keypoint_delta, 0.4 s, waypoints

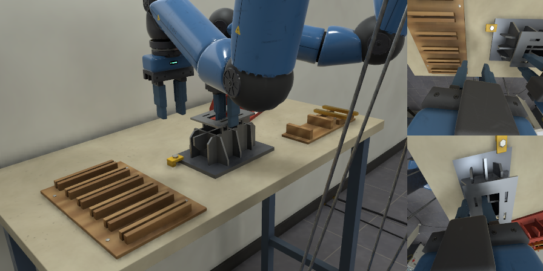R 43 326 919, 0 100 0, -68 0 73, 32. L -81 266 823, 0 100 0, 84 0 54, 36. Base. Camera 438, -2 37 93, 100 4 0

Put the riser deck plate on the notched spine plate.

R502506500476500523519500477 L501500500503500503496499498 B500500500
